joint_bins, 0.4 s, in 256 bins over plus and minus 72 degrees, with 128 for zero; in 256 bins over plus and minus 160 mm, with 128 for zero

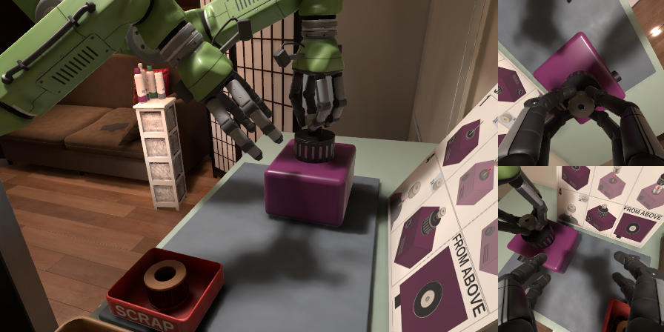R joints -35 -2 57 70 137 104 -110, 583 97 219, 60 21 -77, 33 -95 0, 100, tips 18 -58 146, 18 58 147, -18 58 147, -18 -58 147. L joints 5 39 31 44 118 150 67, 653 247 190, 0 0 -100, -70 72 0, 12, tips 19 13 145, 18 -14 146, -18 -13 145, -18 15 146. Torso joints 762. Base. Camera 705 -377 382, -26 87 -42, 96 27 -4

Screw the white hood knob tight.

128 128 128 128 128 128 128 203 128 128 128 128 128 128 128 128 128 128 128 128 128 124 142 114 137 117 48 0 128 128 128 128 128 128 128 128 128 128 128 128 128 128 128 128
